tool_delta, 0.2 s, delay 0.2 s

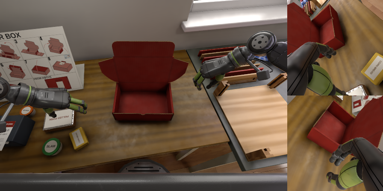R 251 464 343, 0 100 -1, -100 0 3, 21, tips 15 28 124, 24 64 125, 7 65 125, -10 40 66, -21 39 60. L -283 480 232, -1 100 9, -98 1 -21, 96, tips 15 9 124, 24 -102 125, 6 -103 125, -10 -41 66, -21 -39 59. Base. Head 0 57. Camera 1408, 0 84 54, 100 0 0

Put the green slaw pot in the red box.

R499500500500500500499t500500500i500499500m500500501r500500500l500500500 L555574506501493508500t500501500i500499500m500500500r500500500l500500500 B500500500
